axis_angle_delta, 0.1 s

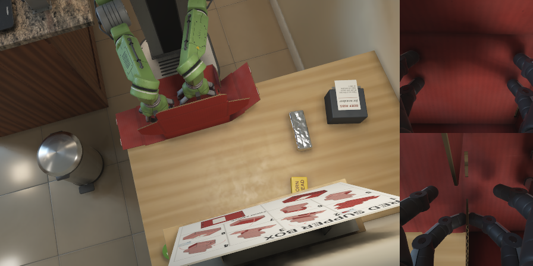R 572 -118 45, 1 0 -100, 0 100 0, 64, tips 18 -40 146, 18 39 146, -18 7 142, -18 -6 142. L 537 35 16, 1 0 -100, 1 100 0, 110, tips 18 63 147, 18 -63 146, -18 -63 147, -18 63 147. Base. Camera 1058 0 1253, -30 0 -95, 26 96 -8

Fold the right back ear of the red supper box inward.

right position: 0.2 0.0 -0.4; rotation: 0.05 1.00 -0.05 0.6; gripper: 6.4; thumb: 0.0 0.0 0.0; index: 0.0 0.0 0.0; middle: 0.0 -1.2 -0.6; ring: 0.0 1.2 -0.6
left position: -0.4 0.2 -1.5; rotation: 0.02 1.00 0.07 0.9; gripper: 9.5; thumb: 0.0 0.1 0.0; index: 0.0 0.5 0.3; middle: 0.0 -0.2 0.0; ring: 0.0 -0.5 0.2
base: 0.0 0.0 0.0
